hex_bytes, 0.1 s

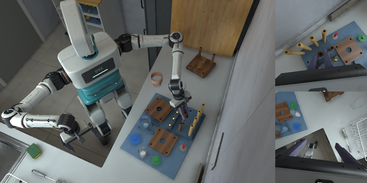R -391 1103 404, 0 100 0, -84 0 -55, 128. L 182 1285 618, 25 91 -34, -80 0 -59, 19. Base. Camera 2198, -8 84 54, 100 10 0

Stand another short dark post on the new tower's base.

8008008008008008000007C07817D480C8017E6FFF800800800
